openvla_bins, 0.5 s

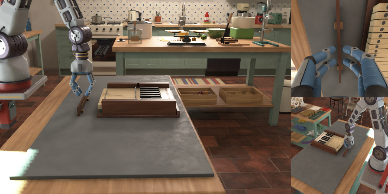R -278 -23 1323, -2 95 31, 100 1 4, 17, tips 18 -17 146, 18 16 146, -18 16 147, -18 -17 146. Base. Camera 1286, 1 -95 -31

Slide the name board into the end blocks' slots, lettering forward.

128 141 133 128 128 128 35 128 128 128 128 128 128 128 128 128 128 128 128 128 128 128
